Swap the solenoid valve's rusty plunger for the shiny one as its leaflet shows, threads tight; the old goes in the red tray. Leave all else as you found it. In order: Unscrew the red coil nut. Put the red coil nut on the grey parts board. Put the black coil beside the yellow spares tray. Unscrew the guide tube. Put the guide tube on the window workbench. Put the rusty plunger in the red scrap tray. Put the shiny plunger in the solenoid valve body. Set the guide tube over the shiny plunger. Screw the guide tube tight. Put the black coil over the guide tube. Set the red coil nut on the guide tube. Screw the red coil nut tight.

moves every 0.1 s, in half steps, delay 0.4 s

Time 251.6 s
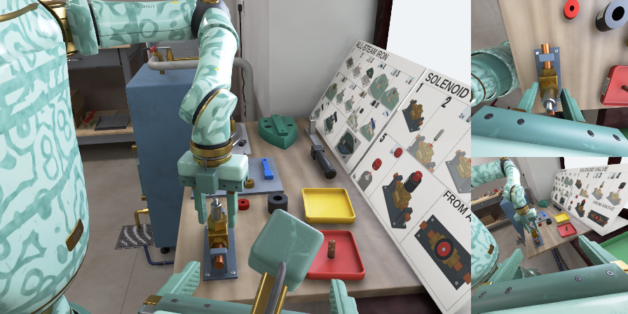C526 R504558309517536592598503481110e428561242 L489600386500600500599500485045e486519453

L498500501503382501500
L500500500501382502500
L500498500500382500500
L500498500500382500500
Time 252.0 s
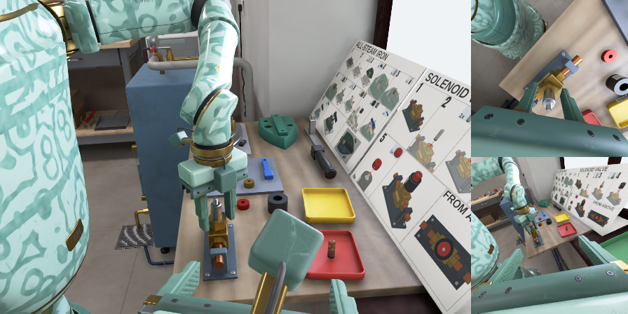C526 R504558309517536592598503481110e428561242 L489600386500600500574500568045e487514451

L498500501500386500500
L498500501500414500500
L498498501500446500460
L500498500500476500460
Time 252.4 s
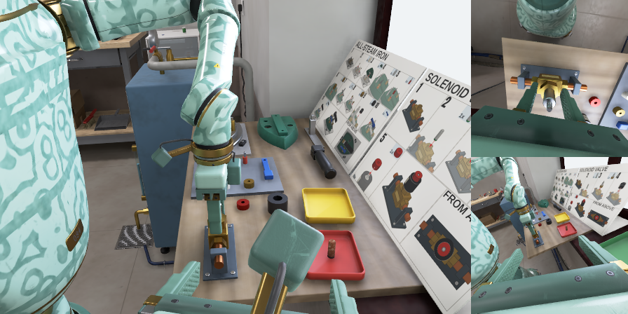C526 R504558309517536592598503481110e428561242 L489600386500600500494500600045e487509448

L500498500500494500464
hold
L498500501500508500500
L498500501500550500500
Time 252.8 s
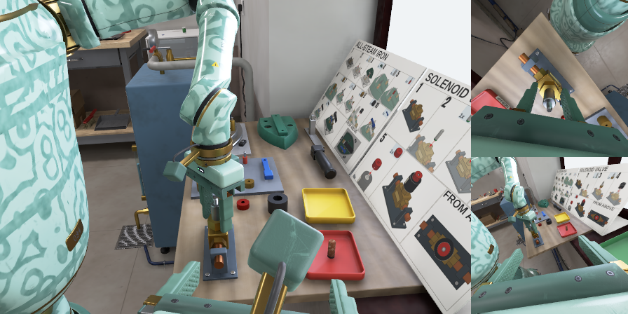C526 R504558309517536592598503481110e428561242 L489600386500600500437500578045e487505446

L498500501500594500500
L498500501500616500500
L498500501500618500500
L498500501497618499500
